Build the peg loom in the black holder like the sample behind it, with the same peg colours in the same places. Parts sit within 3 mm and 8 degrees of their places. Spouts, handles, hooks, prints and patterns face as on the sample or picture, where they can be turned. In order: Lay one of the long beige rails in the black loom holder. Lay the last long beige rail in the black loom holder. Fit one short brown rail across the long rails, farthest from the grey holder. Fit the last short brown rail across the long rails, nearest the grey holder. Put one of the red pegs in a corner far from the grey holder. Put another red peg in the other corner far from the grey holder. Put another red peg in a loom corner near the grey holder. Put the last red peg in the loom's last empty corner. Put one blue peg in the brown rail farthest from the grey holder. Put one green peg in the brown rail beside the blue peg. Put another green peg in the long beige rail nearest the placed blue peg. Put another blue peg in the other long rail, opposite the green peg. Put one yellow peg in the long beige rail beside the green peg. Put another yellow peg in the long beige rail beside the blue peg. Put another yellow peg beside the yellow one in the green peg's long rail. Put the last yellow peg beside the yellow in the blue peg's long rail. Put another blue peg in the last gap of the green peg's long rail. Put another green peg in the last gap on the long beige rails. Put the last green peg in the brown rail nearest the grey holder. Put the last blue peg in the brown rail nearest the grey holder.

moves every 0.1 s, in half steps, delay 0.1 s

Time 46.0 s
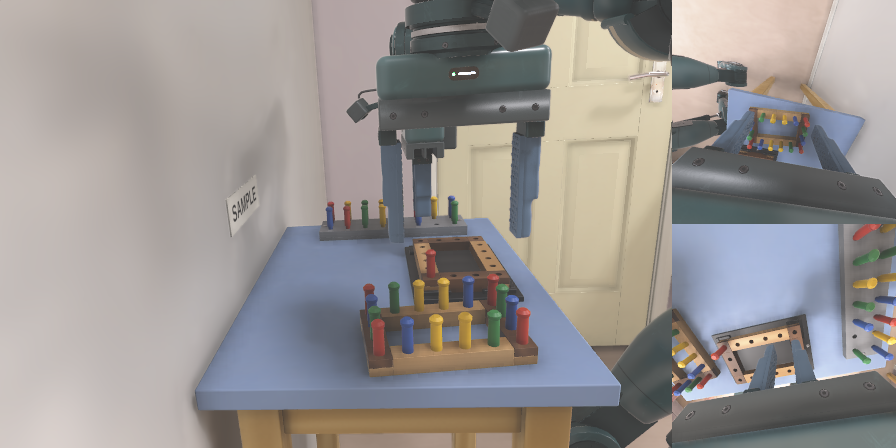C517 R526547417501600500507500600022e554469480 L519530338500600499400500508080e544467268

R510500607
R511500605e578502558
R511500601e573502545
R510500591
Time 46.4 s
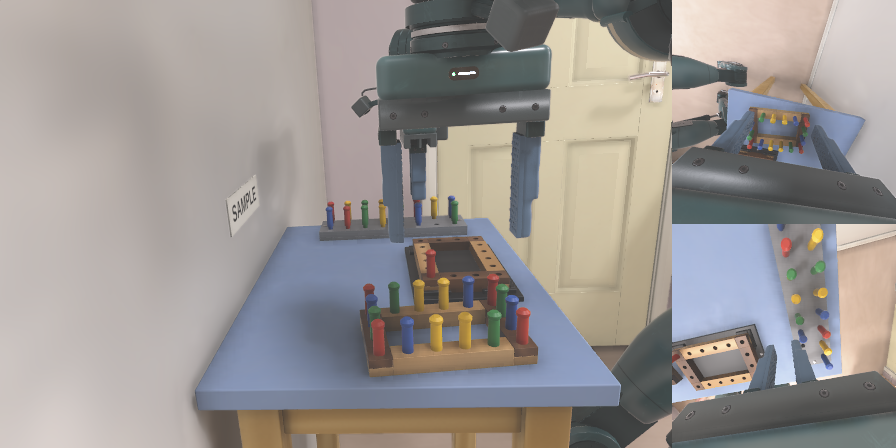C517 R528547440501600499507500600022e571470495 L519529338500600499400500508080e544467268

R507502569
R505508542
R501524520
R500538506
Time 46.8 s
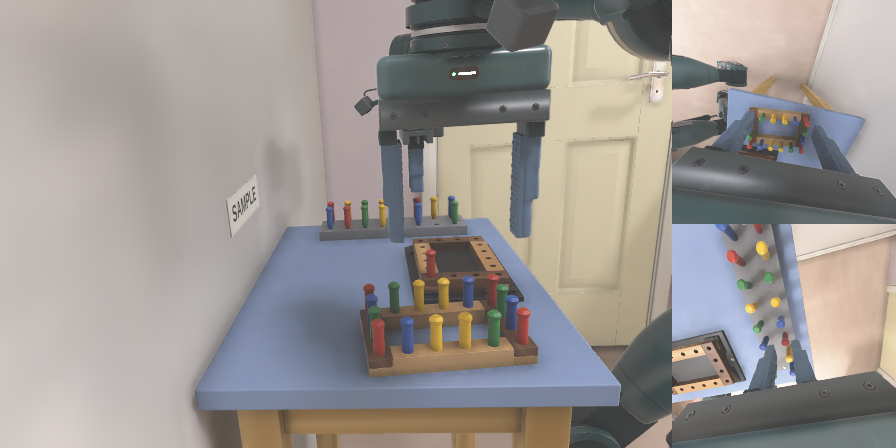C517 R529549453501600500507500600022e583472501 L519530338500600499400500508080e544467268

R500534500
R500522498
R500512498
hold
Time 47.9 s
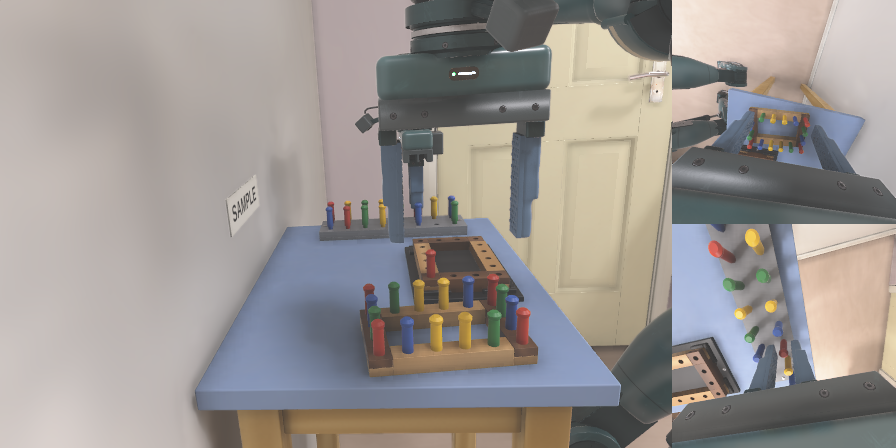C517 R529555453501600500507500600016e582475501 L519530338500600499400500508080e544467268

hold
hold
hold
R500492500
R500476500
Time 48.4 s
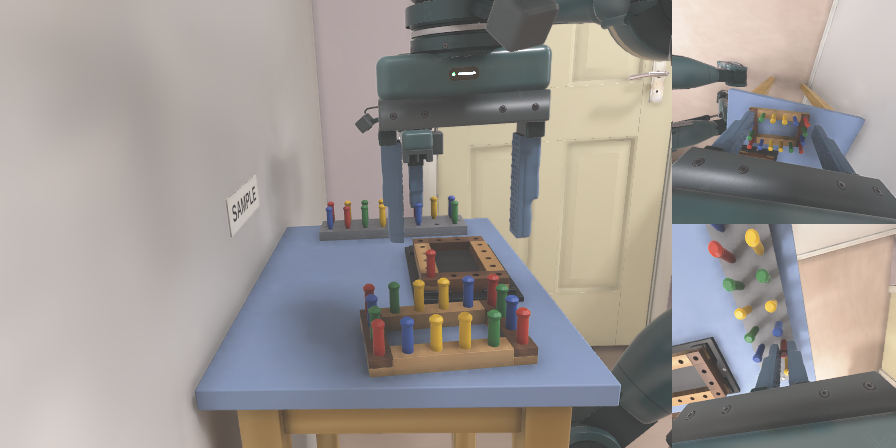C517 R529555453501600500507500600011e582475501 L519530338500600499400500508080e544467268

R500452494
R503428482
R507428462e494470496
R513450435e471470484
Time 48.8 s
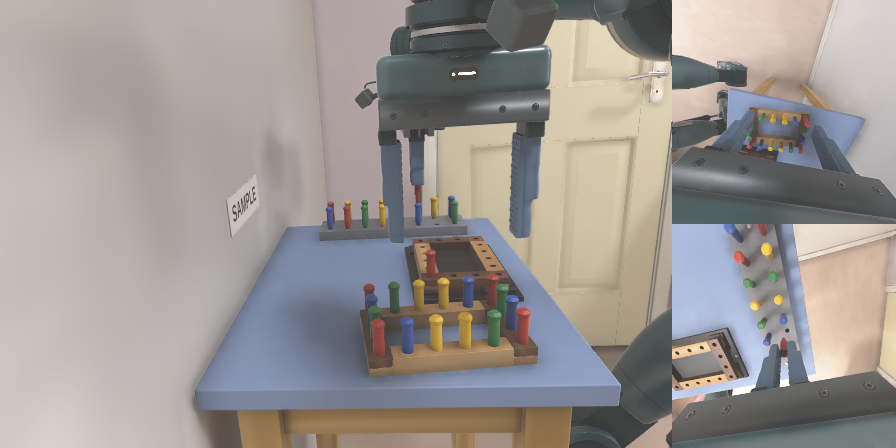C517 R530543451500600500507500600011e583472502 L519530338500600499400500508080e544467268

R516474413e450476472
R517490401e436480463
R517498397e429482453
R519500395e426484443
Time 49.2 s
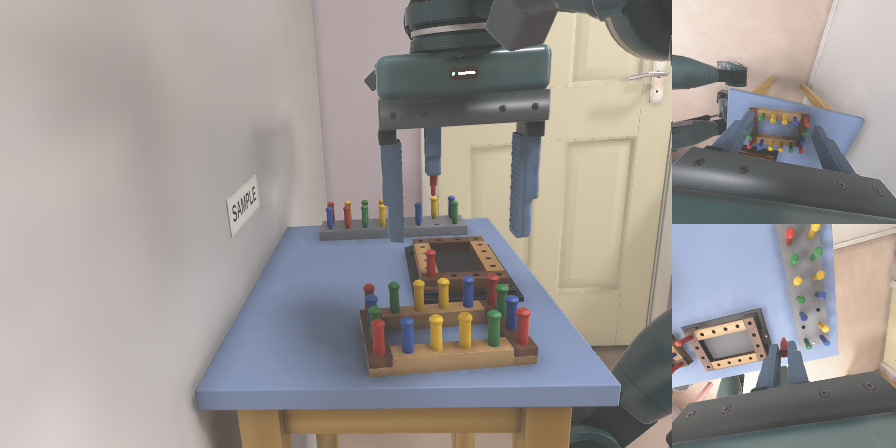C517 R533538431501600501507499600011e573466496 L519529338500600499400500508080e544467268

R519502395e426488437
R519500395e429488429
R519508397e431494423
R517520401e436502417
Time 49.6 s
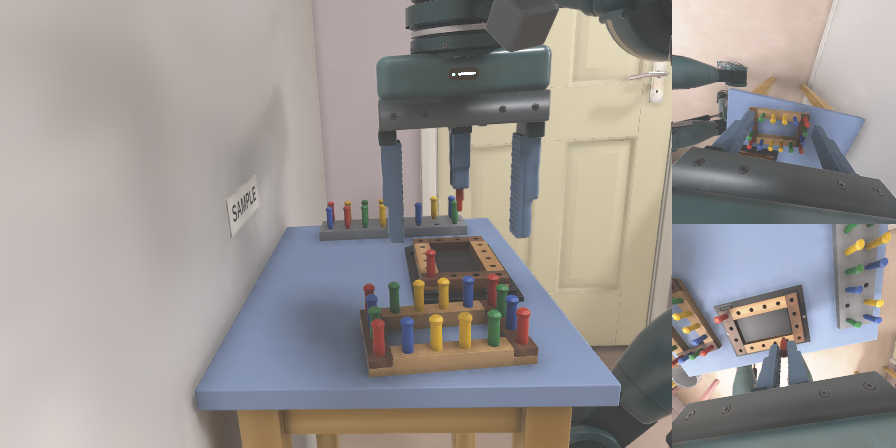C517 R538538408501600501507499600011e556463481 L519530338500600499400500508080e544467268

R515534407
R514544415
R513544433
R509532459
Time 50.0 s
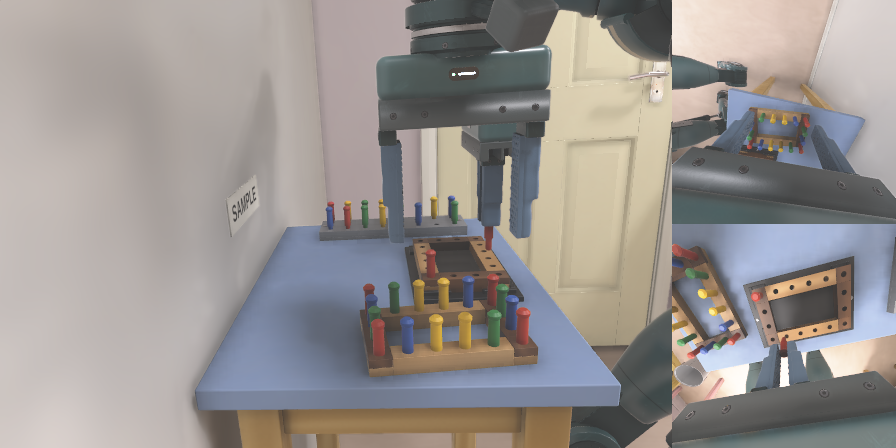C517 R542546388501600501507499600011e543466462 L519530338500600499400500508080e544467268

R503516480
R500506494
hold
hold
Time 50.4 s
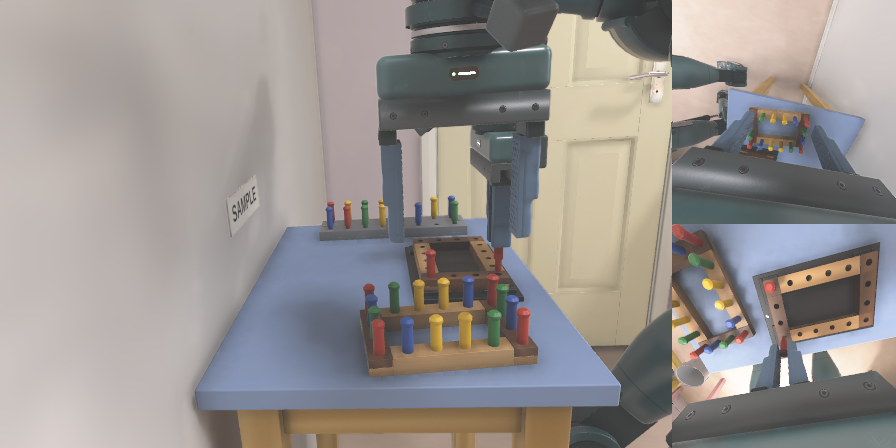C517 R543550384501600500507500600011e540469455 L519530338500600499400500508080e544467268

hold
R500502502
R500506502
R502508502
R500508500
hold
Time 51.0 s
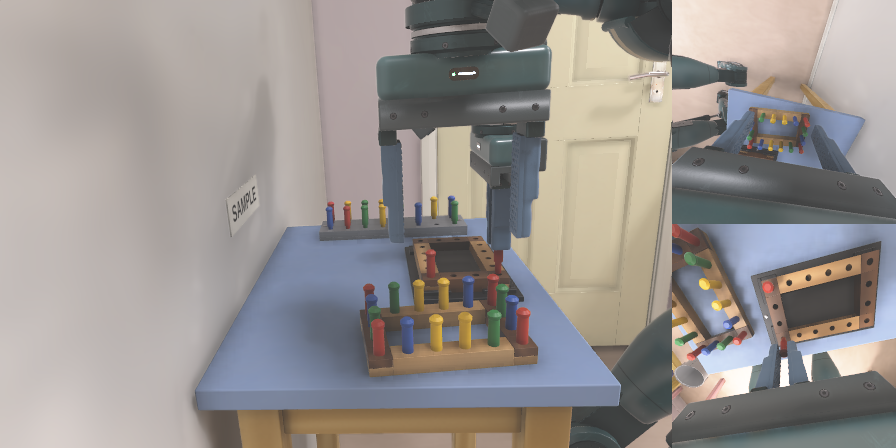C517 R543551385501600500507500600011e540470456 L519530338500600499400500508080e544467268

R500502502
hold
R500502500
R500506500
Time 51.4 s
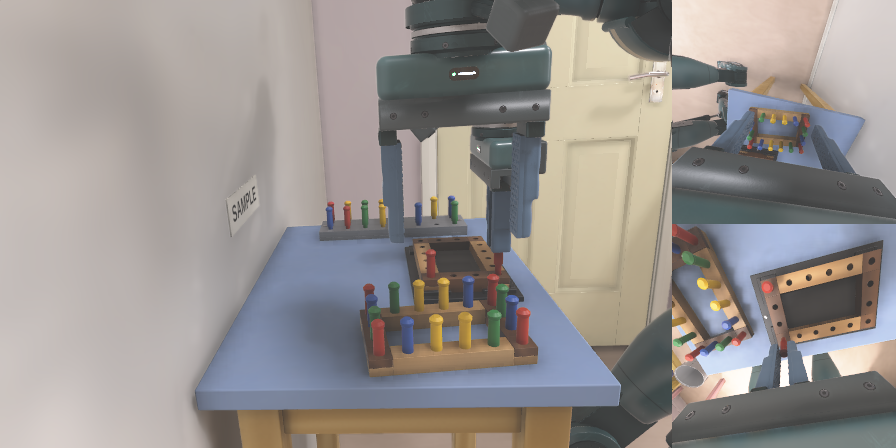C517 R543551385501600500507500600011e540470456 L519530338500600499400500508080e544467268

R500510500
R502516502
R502520502
R502524502
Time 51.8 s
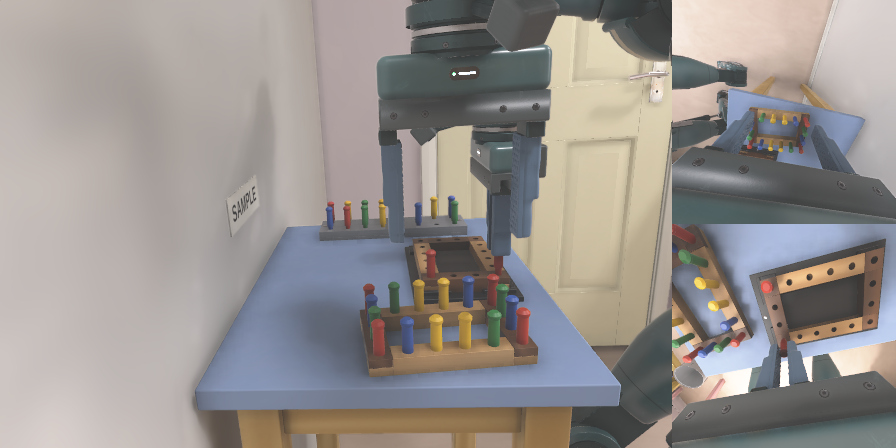C517 R543553385501600500507500600011e540471455 L519529338500600499400500508080e544467268

R502524502
hold
R502516502
hold
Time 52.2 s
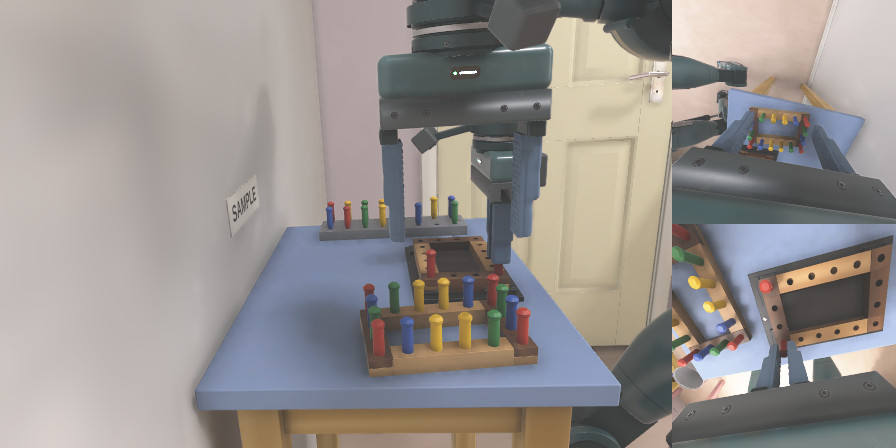C517 R543555385500600500507500600011e540472455 L519529338500600499400500508080e544467268

hold
R500508502
R500502502500500498510
R500500502500500500505
hold
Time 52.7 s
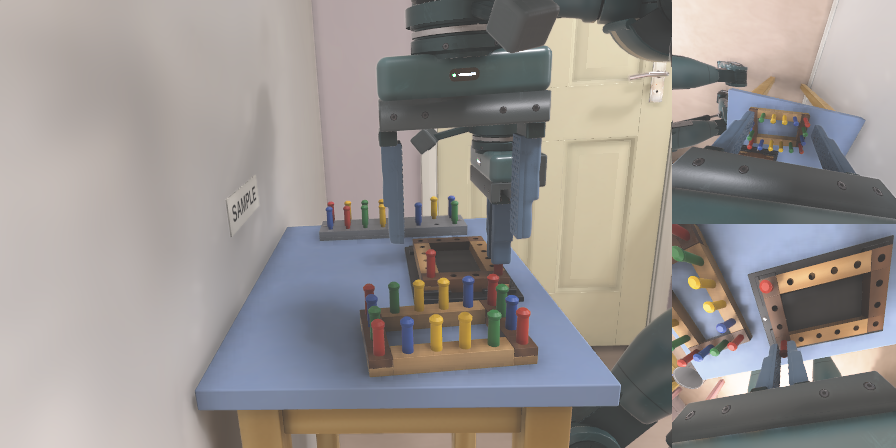C517 R543555385501600500507500600011e540472455 L519530338500600499400500508080e544467268

hold
R500496498
R500484498
R500472500
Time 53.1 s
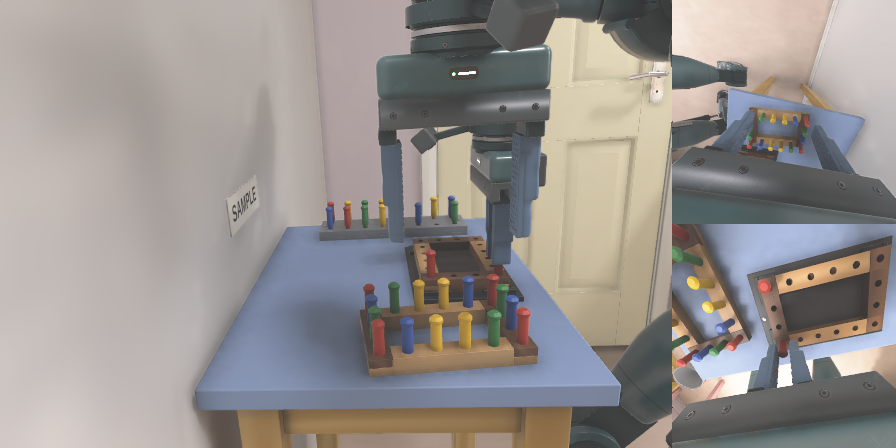C517 R543554385501600500507500600016e540472455 L519529338500600499400500508080e544467268

R500472500
R498480502
R491490511
R482496527500500500506e510490523
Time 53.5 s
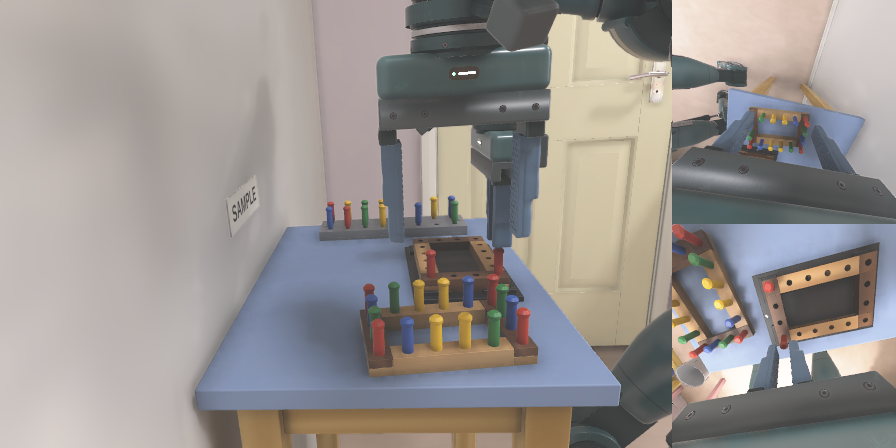C517 R543549385500600500507500600016e540469456 L519529338500600499400500508080e544467268

R466500550
R451500571
R444500582
R442500588
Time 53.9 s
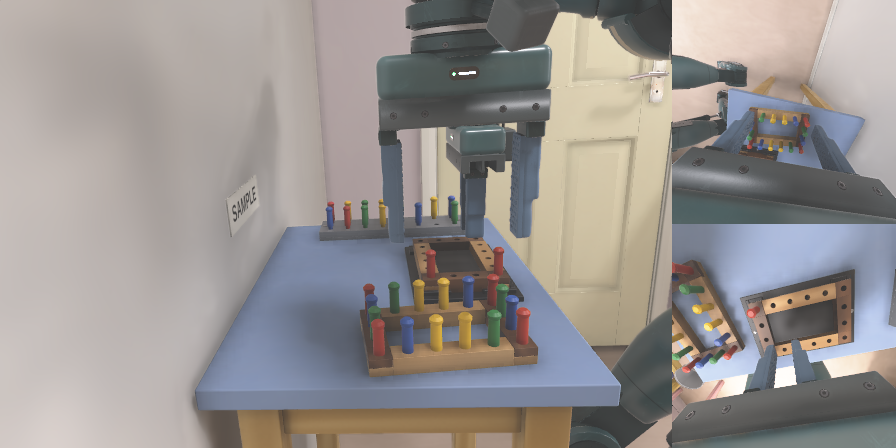C517 R534548397501600500507500600022e547468470 L519530338500600499400500508080e544467268

R440502588
R438500588
R440500588
R440500588
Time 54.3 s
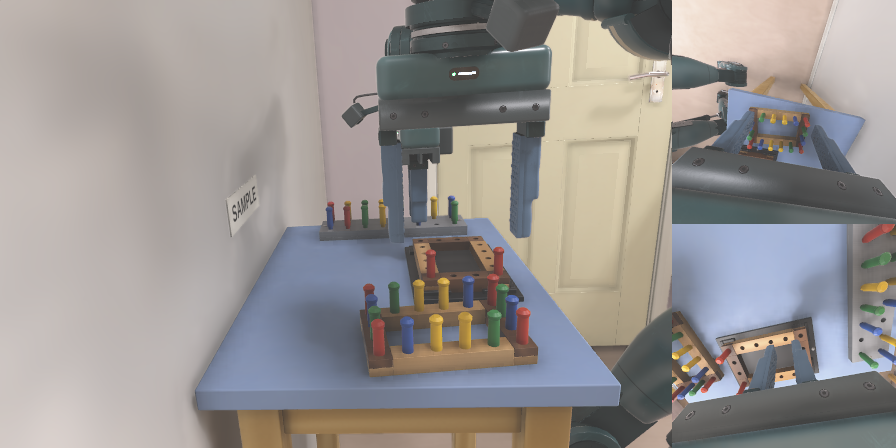C517 R522549414501600499507501600022e553469479 L519530338500600499400500508080e544467268

R440500588e522500524
R440500588
R442500584
R448500577
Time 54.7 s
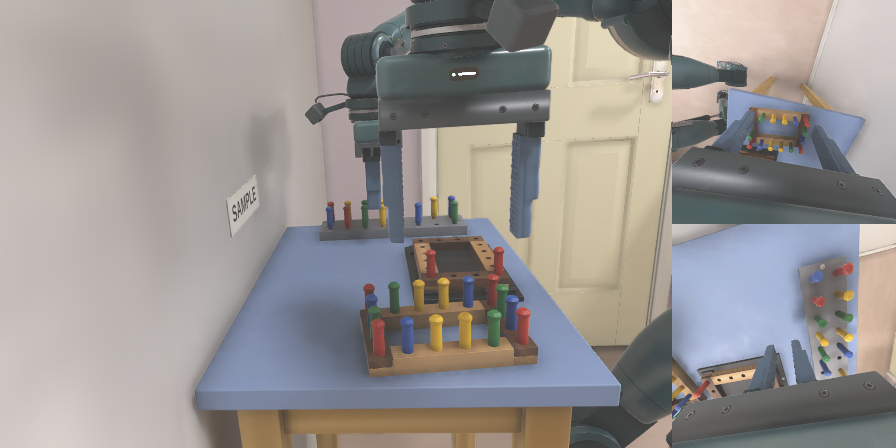C517 R508549434501600499507501600022e559470485 L519530338500600499400500508080e544467268

R462500555
R478504534
R489518515
R496530504
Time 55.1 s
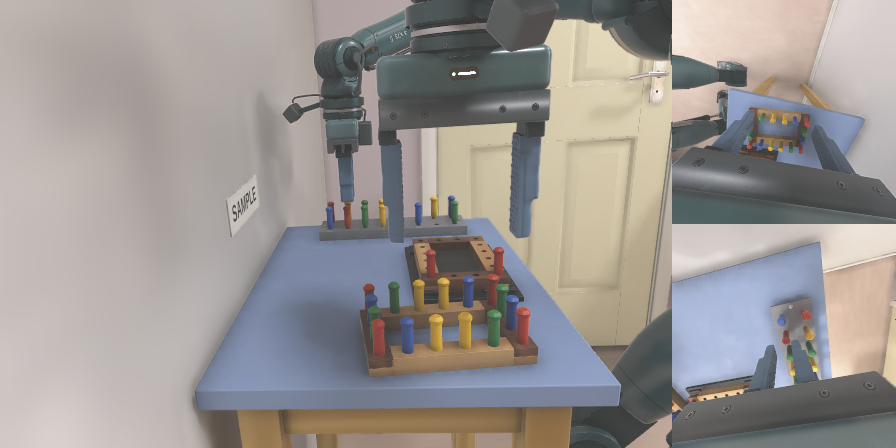C517 R499549446501600499507501600022e560472486 L519530338500600499400500508080e544467268

R500530500
R500522500
R500512500
hold
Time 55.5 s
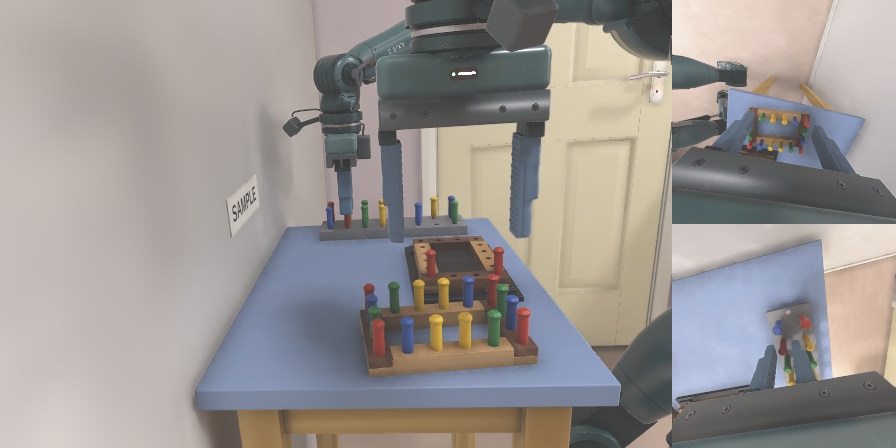C517 R499555447501600499507500600022e559475486 L519529338500600499400500508080e544467268

hold
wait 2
R500500498500500500478
hold
hold
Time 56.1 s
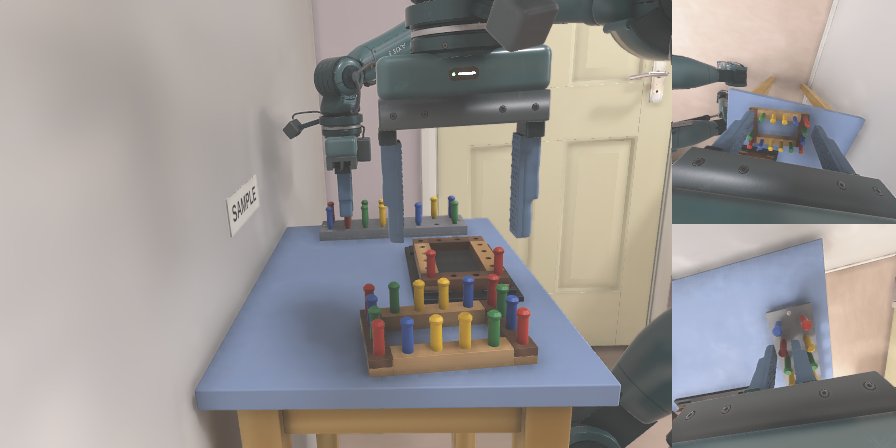C517 R499555447500600500507500600018e559475486 L519530338500600499400500508080e544467268

hold
R500490500
R500474500
R500466498
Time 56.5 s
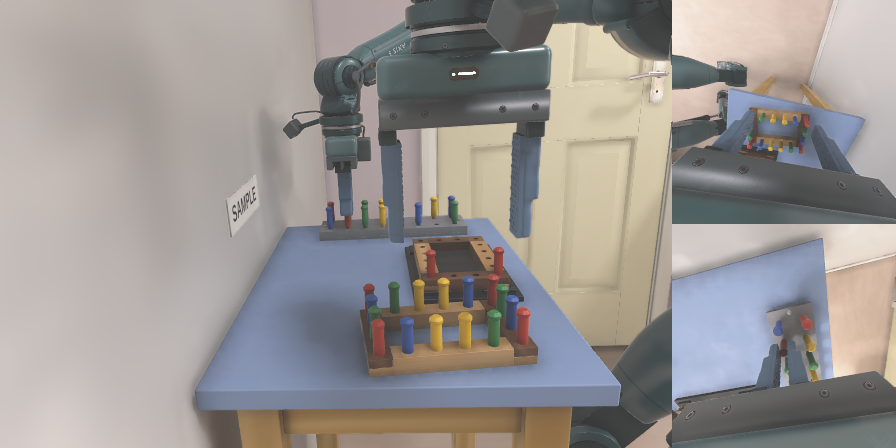C517 R499554447501600500507500600011e559474486 L519530338500600499400500508080e544467268

R504470494
R517480481
R535492460e502486500
R552498444e500486498
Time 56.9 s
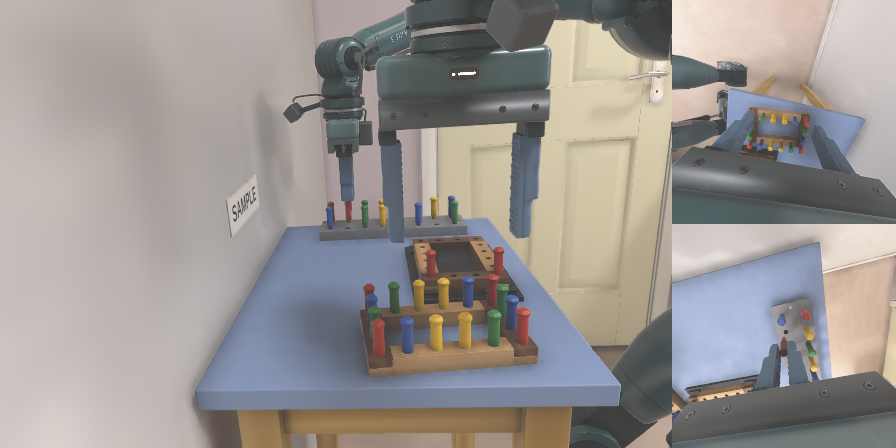C517 R501548445500600500507500600011e560472487 L519530338500600499400500508080e544467268

R565500430e498488496
R570500423
R570500423
R561500432
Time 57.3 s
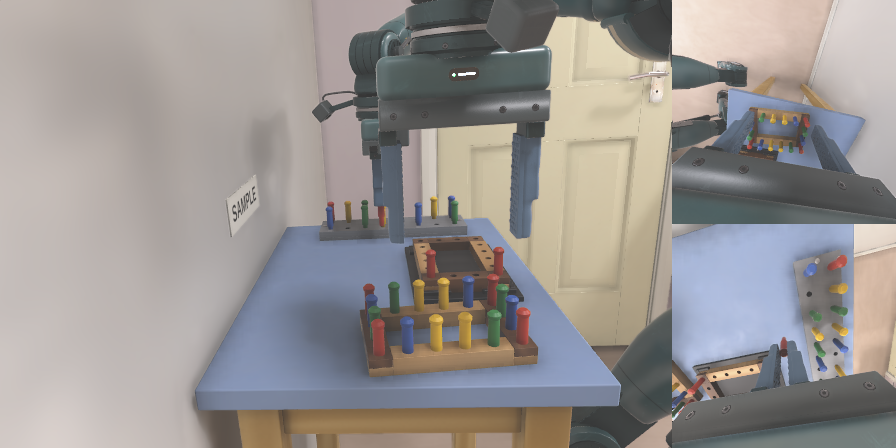C517 R516548428500600500507500600011e559469485 L519530338500600499400500508080e544467268

R546502449
R528504468
R511506487
R502506496
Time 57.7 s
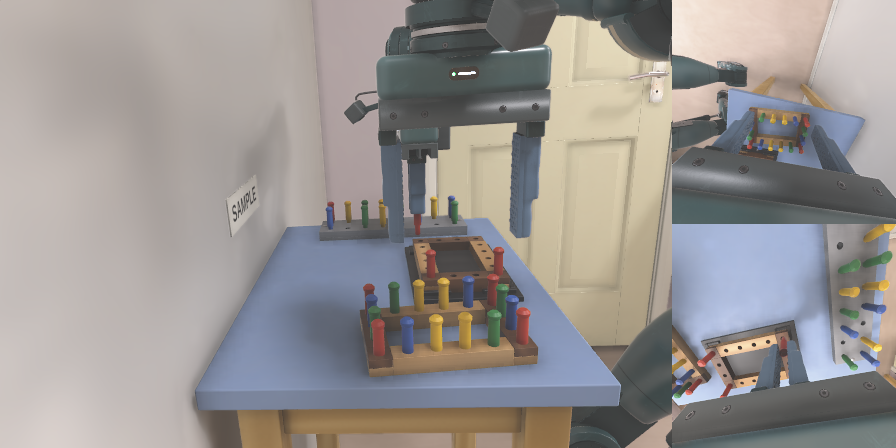C517 R525548419500600500507500600011e557469483 L519530338500600499400500508080e544467268

R500504500
hold
hold
R500504502
R500508502502502498500
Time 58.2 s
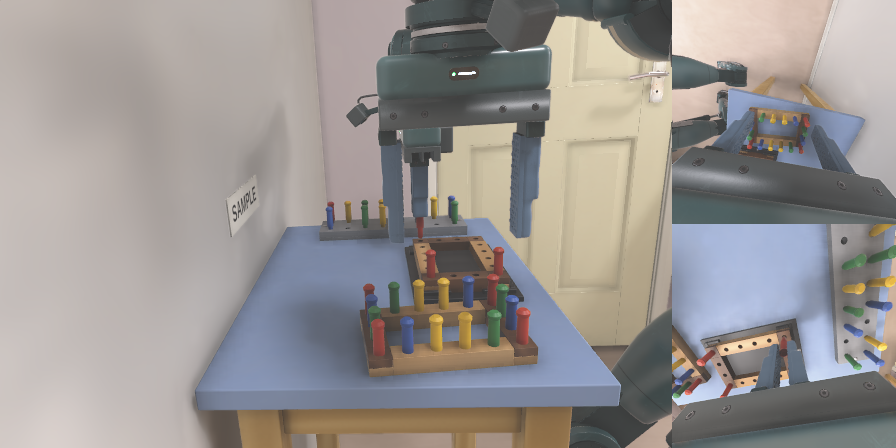C517 R525549419501600500507500600011e557469483 L519530338500600499400500508080e544467268

R500510500
R500508500500500500500
R500504500
R502502500
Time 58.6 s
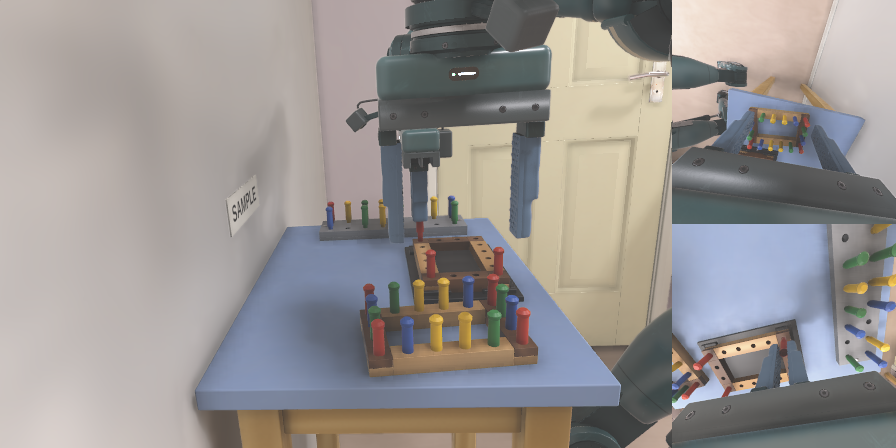C517 R525551419501600501508499600011e556470482 L519530338500600499400500508080e544467268

hold
R500504500
R500508500
R502512500
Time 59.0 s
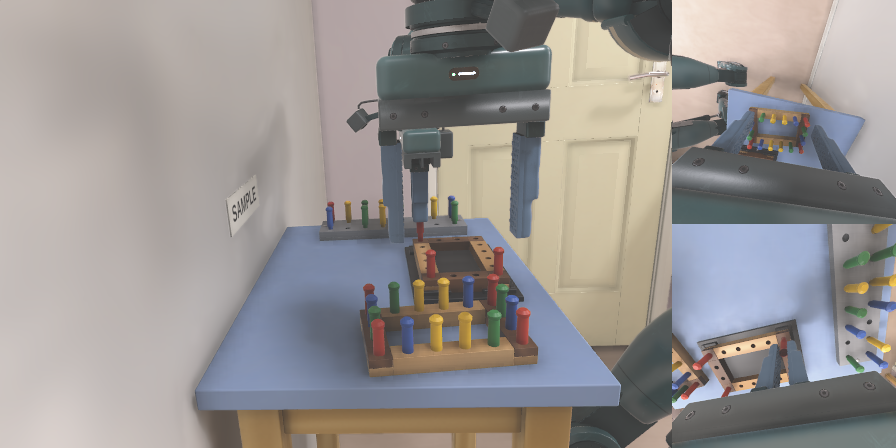C517 R525551419501600500508500600011e556470482 L519530338500600499400500508080e544467268

R502516502
R502520502
R502522502
R502522502
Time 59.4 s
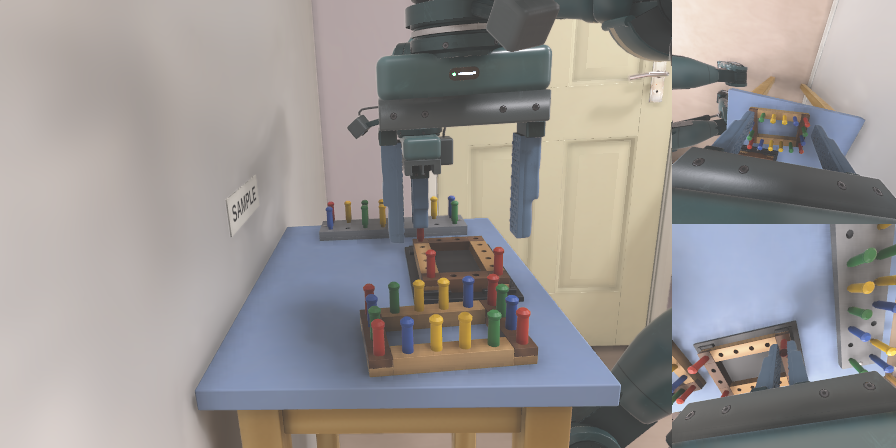C517 R525554419501600500508500600011e556472482 L519530338500600499400500508080e544467268

R502518502
hold
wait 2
R502510502
R500504500500500498510
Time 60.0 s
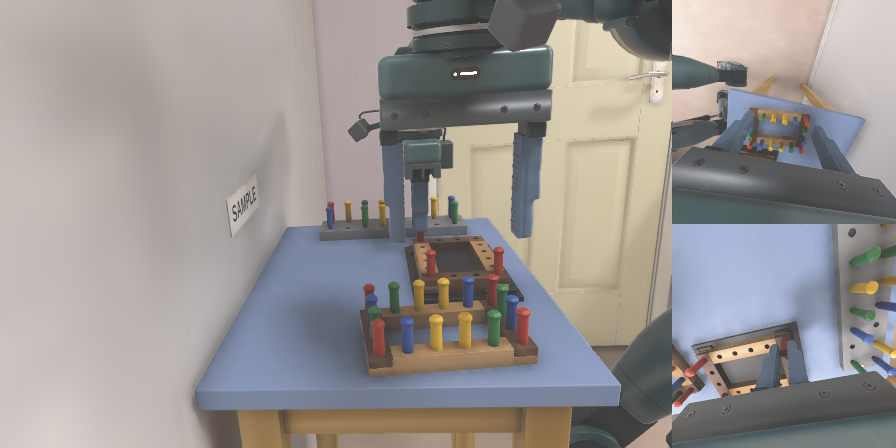C517 R525555419500600500508500600011e556472482 L519530338500600499400500508080e544467268

R500502500500500498505
R500496500
R500482500
R500472500
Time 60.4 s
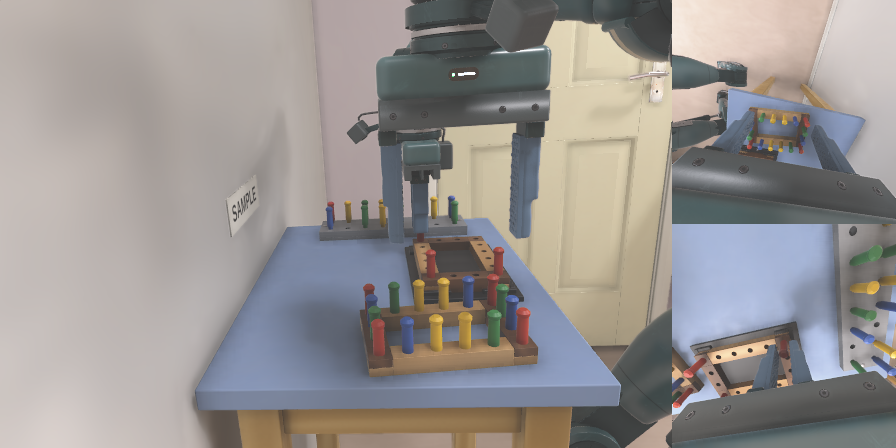C517 R525555419501600500508500600016e555472482 L519530338500600499400500508080e544467268

R500472500e502480498
R498478502
R491490509
R480498521500500500506
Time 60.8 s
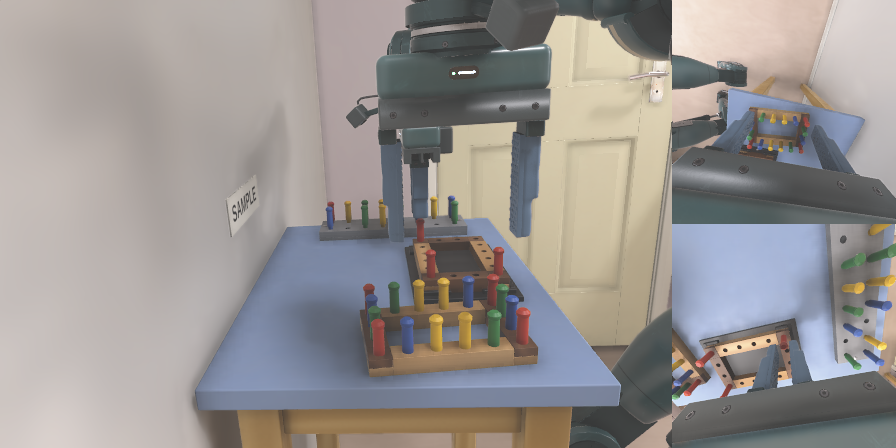C517 R525549419501600500508500600016e556469482 L519529338500600499400500508080e544467268

R463500541
R448500560
R439500572
R434500578
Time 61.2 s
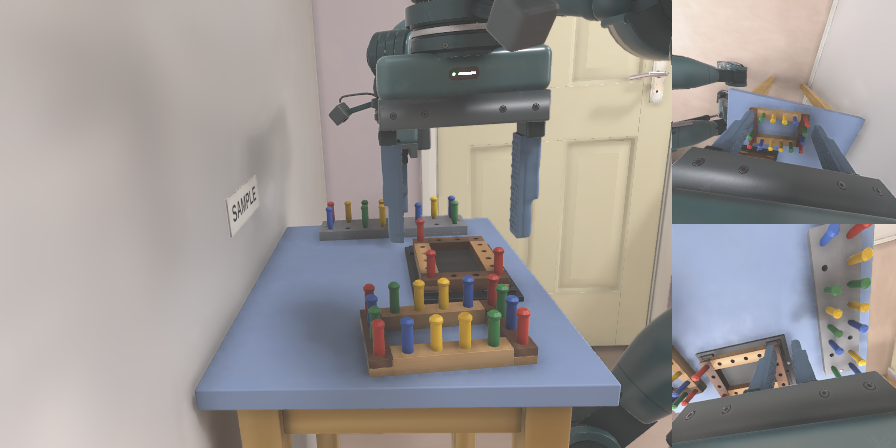C517 R517549427501600500507500600022e559470485 L519529338500600499400500508080e544467268

R432500579
R430500579
R435500574
R443500566
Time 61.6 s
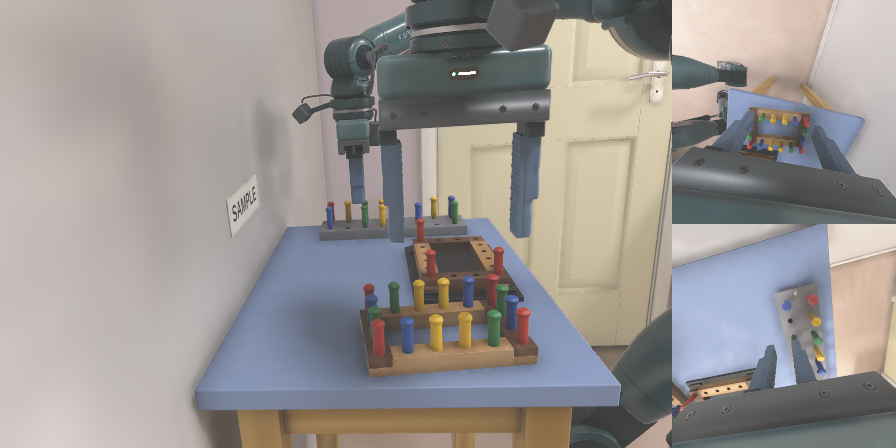C517 R500549447501600500508500600022e560472486 L519530338500600499400500508080e544467268

R458500549
R474504528
R489518511
R498532504e496504496
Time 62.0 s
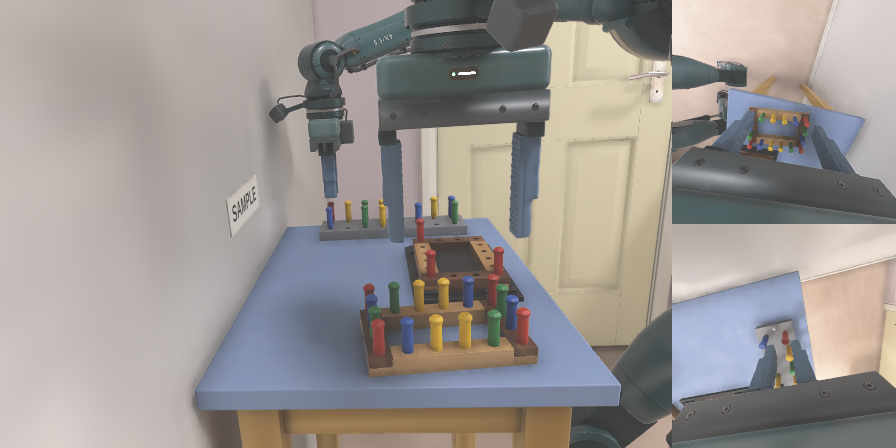C517 R492550456501600500507500600022e558475485 L519529338500600499400500508080e544467268

R500530500500500502500e494504496
R498520500e496508498
R500510500
hold
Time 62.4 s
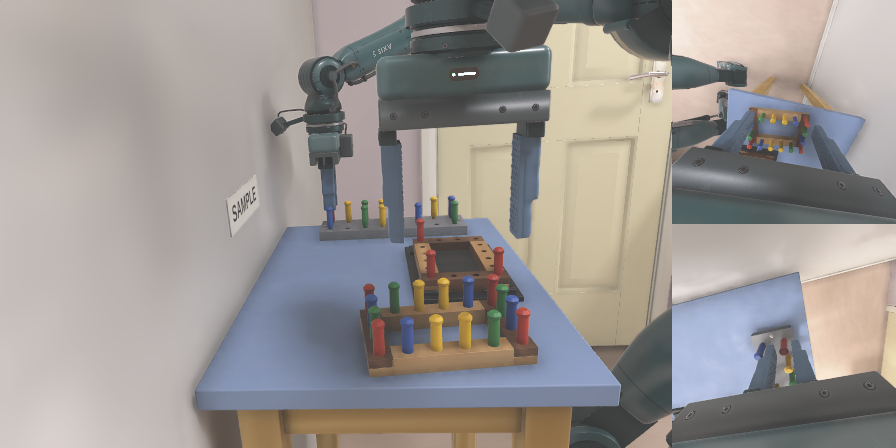C517 R492555456501600500507500600022e557475484 L519530338500600499400500508080e544467268

hold
R500500500
R500500500500500500478
hold
hold
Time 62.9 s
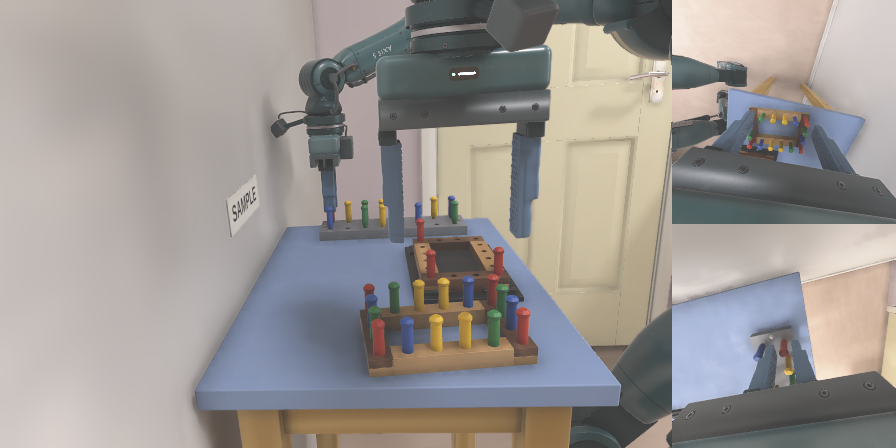C517 R492555456501600500507500600020e557476484 L519530338500600499400500508080e544467268

hold
R500498500
R500486500
R500468500
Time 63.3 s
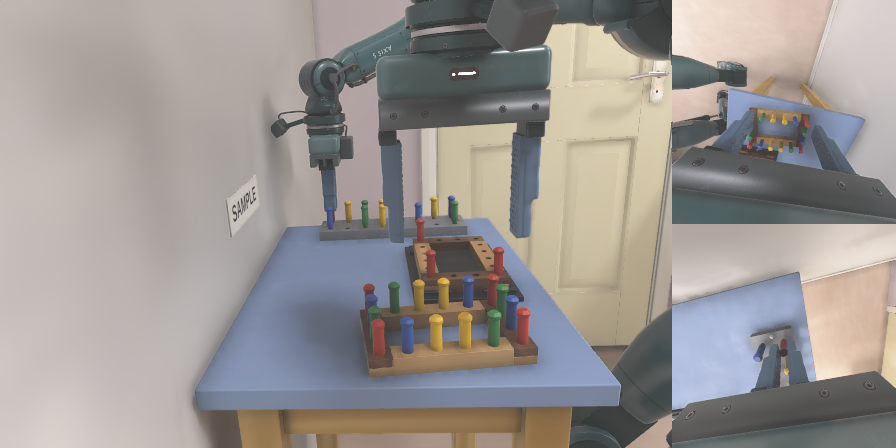C517 R492555456501600500507500600011e557476484 L519530338500600499400500508080e544467268

R504446496
R511434493
R527450480
R547474465
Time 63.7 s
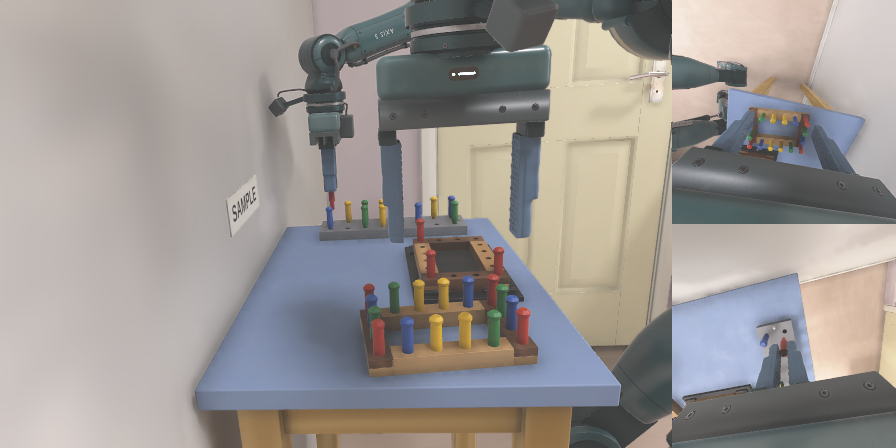C517 R493545455500600500507500600011e560471486 L519530338500600499400500508080e544467268

R564490452
R576496441
R583500438e521486514
R583502438
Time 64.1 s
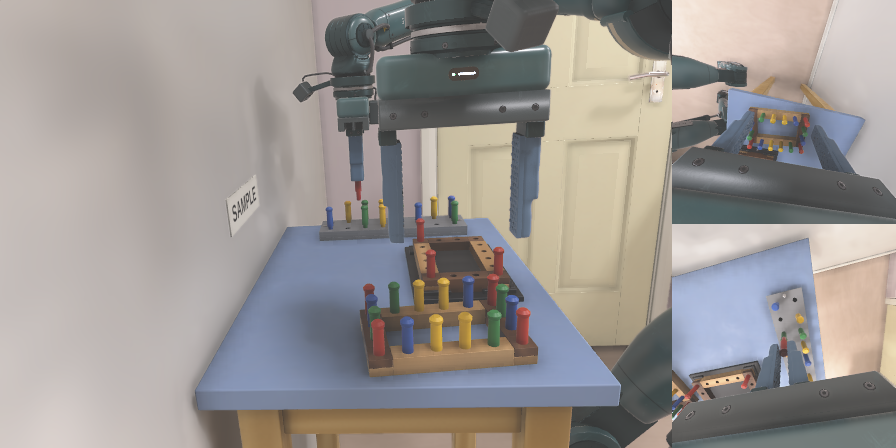C517 R507541445500600500507500600011e565469490 L519530338500600499400500508080e544467268

R583502438
R583500438
R583504438
R580512440
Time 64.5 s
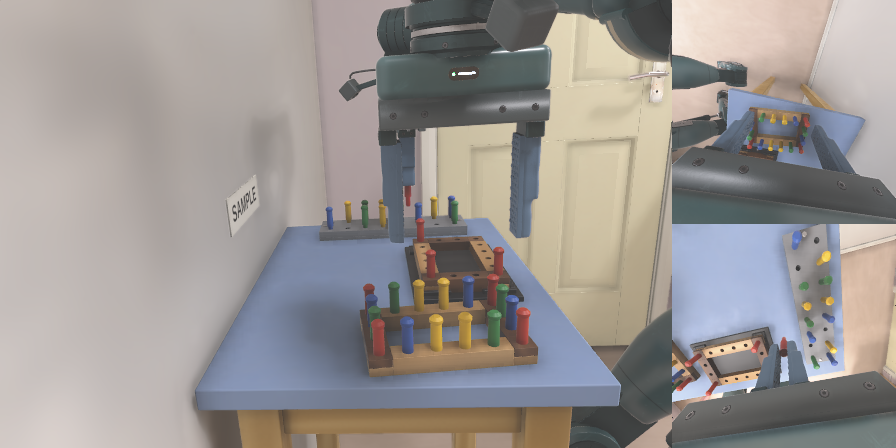C517 R525541432500600500507500600011e567467491 L519529338500600499400500508080e544467268

R574528445e479500484
R564540452
R542534467
R523522482
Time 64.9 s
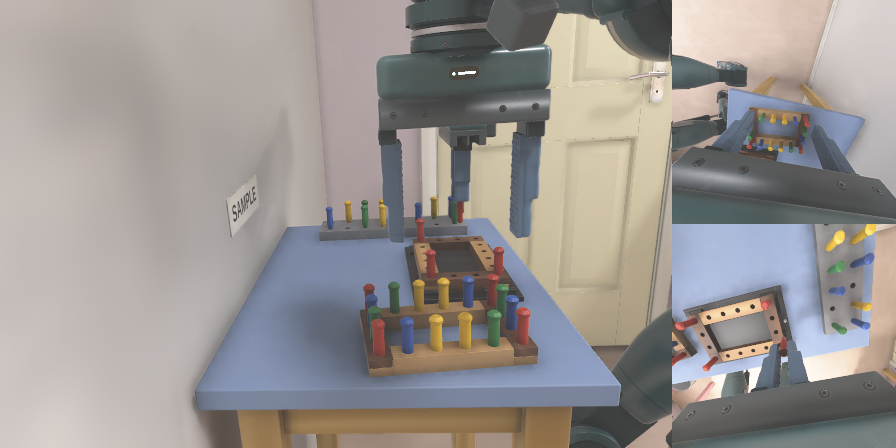C517 R542546420500600500507500600011e563467488 L519529338500600499400500508080e544467268

R511510493
R502504498
hold
R500500500
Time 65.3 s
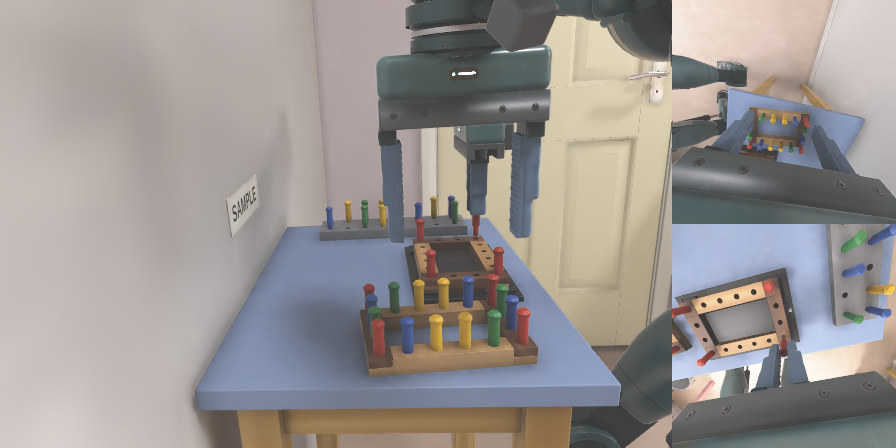C517 R545549417501600500507500600011e561469487 L519530338500600499400500508080e544467268

hold
R500502500
R500506502
R500512502
R500518502
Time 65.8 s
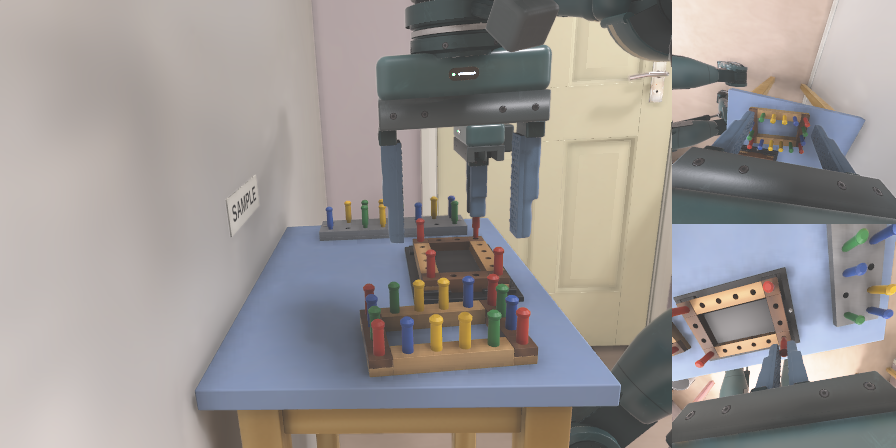C517 R545550417501600500507500600011e561469487 L519530338500600499400500508080e544467268

R500520500
R502522500
R502524502
R502524502500500498500
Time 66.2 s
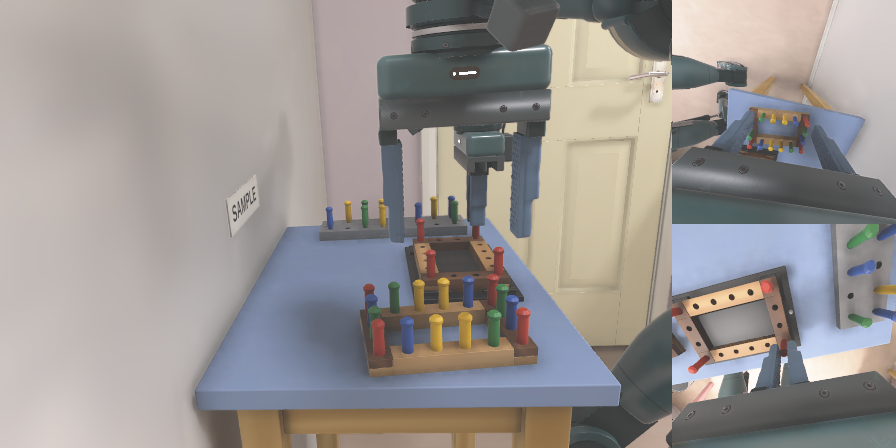C517 R545554417500600500507500600011e560471486 L519529338500600499400500508080e544467268

hold
R502516502
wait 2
R500508502
R500502500502500498510
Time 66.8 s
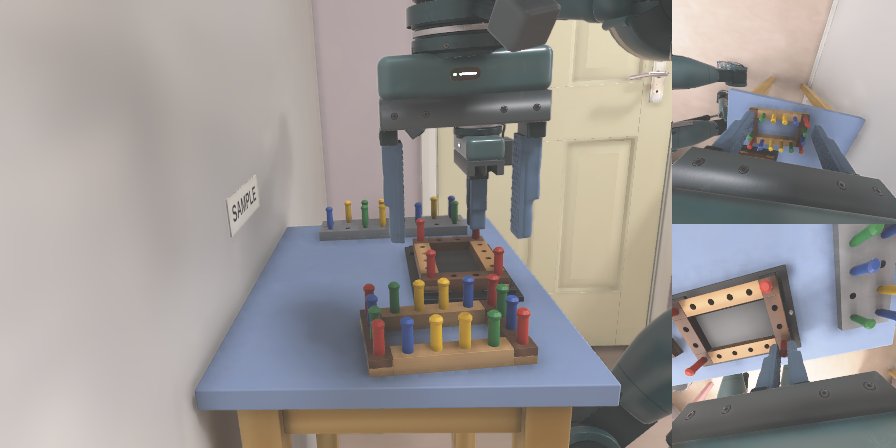C517 R545555417501600500507500600011e560472486 L519530338500600499400500508080e544467268

R500500500502500498505
R500496500500500500500
R500484500
R500470500
